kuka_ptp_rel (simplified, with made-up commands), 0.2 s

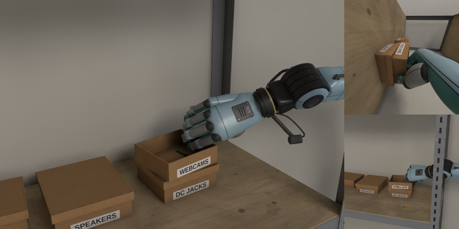R joints -80 -9 14 84 -35 31 -23, 458 631 1241, 77 29 -57, -29 95 10, 0, tips 18 47 148, 25 63 149, 5 63 149, -15 58 145, -33 61 130. Camera -135 1024 1569, 82 -46 -35, -50 -87 -1

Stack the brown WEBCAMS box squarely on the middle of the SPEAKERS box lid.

; hold
